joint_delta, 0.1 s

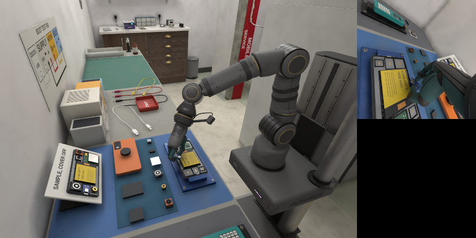R joints 2 1 -10 114 40 46 -72, 464 7 37, 0 0 -100, 80 60 0, 7, tips 15 25 91, 15 51 92, 6 37 54. Torso joints 404. Base. Camera 616 469 503, -27 -80 -54, -95 32 1

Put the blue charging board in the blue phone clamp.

R478428540572413405705493t501504499i501496499m500500500 B500500500
